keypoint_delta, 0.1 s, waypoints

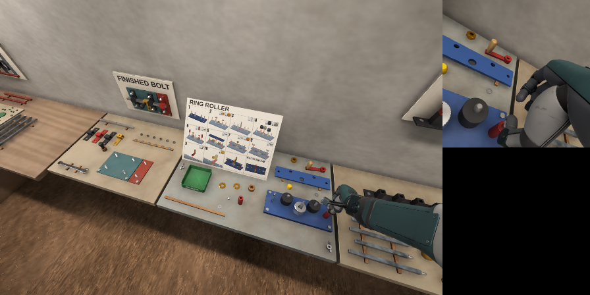R 396 659 305, -8 99 7, 55 -2 83, 14, tips 17 26 107, 17 68 108, 6 43 74. Base. Head 66 49. Camera 774, 0 75 66, 100 0 0

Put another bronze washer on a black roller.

R474493512497500493500500506t499496500i499504499m500500500 B501500500 E499500
